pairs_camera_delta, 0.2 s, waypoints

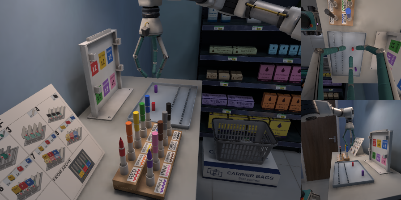R 8 -100 816, 3 89 46, -73 -29 62, 39, tips 0 -26 199, 22 13 199, -22 13 200. Base. Camera 487, -3 -89 -46

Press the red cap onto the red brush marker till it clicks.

position x=+1 y=+23 z=+65 rotation rx=+0.5 ry=-0.9 rz=-0.2 grip=-1 thumb thumb_x=+0 thumb_y=+1 thumb_z=+0 index index_x=+0 index_y=+0 index_z=+0 middle middle_x=+1 middle_y=-1 middle_z=-1 | base forward=+0 left=+0 turn_left=+0.0
